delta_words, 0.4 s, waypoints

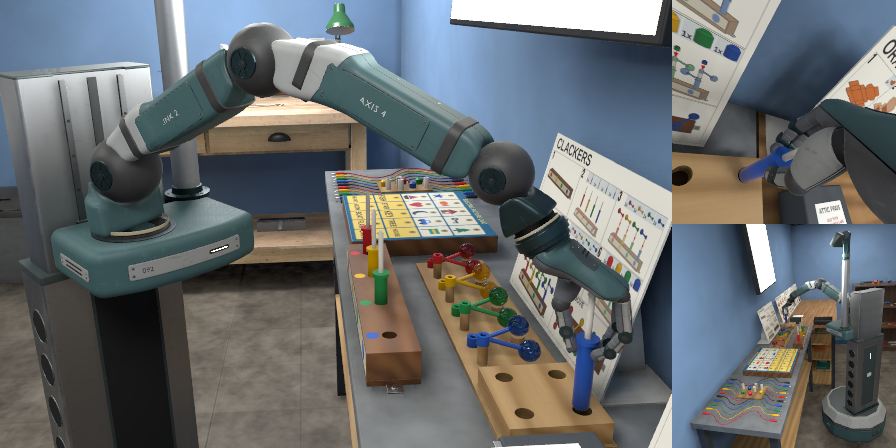R 296 409 728, 0 100 0, 87 0 -50, 14, tips 15 30 124, 24 59 125, 7 59 125. Base. Camera 541, -1 32 95, 100 2 0

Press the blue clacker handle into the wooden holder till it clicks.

R left 39 up 41 away 31 tipnear 1 ccw 1 close 14t502515496i498491497m499492497 B500500500
